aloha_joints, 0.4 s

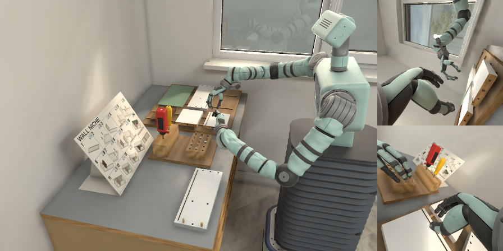R joints 54 49 -40 98 77 -67 49, 574 -125 124, 0 26 -96, 91 40 11, 19, tips 13 24 104, 20 56 105, 5 56 106. L joints 30 21 -18 92 111 -44 -78, 551 21 123, 57 -63 -53, 0 65 -76, 48, tips 13 -9 105, 20 -70 105, 5 -70 105. Torso joints 237. Base. Camera 328 1321 912, 22 -82 -52, -97 -25 -2
[0.524, 0.360, -0.318, 1.609, 1.945, -0.761, -1.356, 0.59, 0.013, -0.009, 0.105, 0.020, -0.070, 0.105, 0.005, -0.070, 0.105, 0.949, 0.851, -0.706, 1.716, 1.343, -1.164, 0.855, 0.24, 0.013, 0.024, 0.104, 0.020, 0.056, 0.105, 0.005, 0.056, 0.106, 0.237, 0.000, 0.000, 0.000]

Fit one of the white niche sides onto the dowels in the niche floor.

[0.521, 0.362, -0.313, 1.608, 1.954, -0.766, -1.361, 0.60, 0.013, -0.009, 0.105, 0.020, -0.070, 0.105, 0.005, -0.070, 0.105, 0.953, 0.846, -0.710, 1.716, 1.338, -1.169, 0.862, 0.24, 0.013, 0.023, 0.104, 0.020, 0.056, 0.105, 0.005, 0.056, 0.106, 0.237, 0.000, -0.064, 0.000]
